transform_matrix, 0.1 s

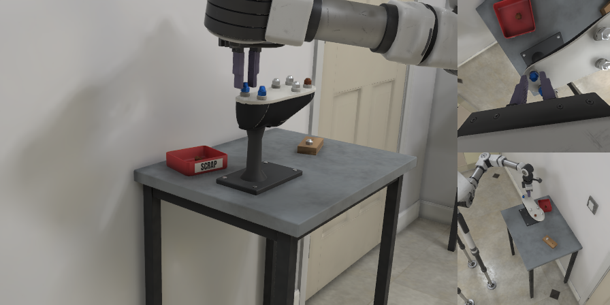R 650 -202 221, 1 -1 -100, -60 -80 0, 25. Base. Camera 369 862 392, 27 -92 -28, -96 -29 3
matrix: 0.802 -0.597 0.008 0.650 -0.597 -0.802 -0.010 -0.202 0.012 0.003 -1.000 0.221; gripper: 0.025
base: 0.000 0.000 0.000

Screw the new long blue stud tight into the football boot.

matrix: 0.987 -0.161 0.002 0.650 -0.161 -0.987 -0.009 -0.202 0.003 0.008 -1.000 0.219
